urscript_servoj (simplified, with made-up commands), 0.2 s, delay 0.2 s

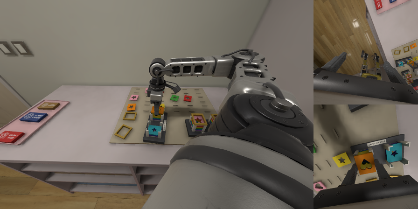R joints 94 85 -98 119 -92 86 3, 345 -369 955, 0 0 -100, -52 85 0, 50. L joints 143 13 -133 40 -38 115 -162, 481 206 1340, 0 0 -100, 0 -100 0, 110. Torso joints 431. Base. Head -50 40. Camera 95 -65 1314, 49 -59 -64, -77 -64 0
right: servoj([1.6391, 1.4763, -1.7175, 2.0802, -1.6018, 1.4980, 0.0528])
right: rq_move(140)
left: servoj([2.5038, 0.2267, -2.3209, 0.6973, -0.6648, 2.0078, -2.8198])
left: rq_move(0)
set_torso([0.431])
set_base([0.000, 0.000, 0.0000])
set_head([-0.8716, 0.6998])

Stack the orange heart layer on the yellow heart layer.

right: servoj([1.6312, 1.4752, -1.7206, 2.0789, -1.6078, 1.4886, 0.0522])
right: rq_move(149)
set_base([0.000, 0.000, 0.0002])
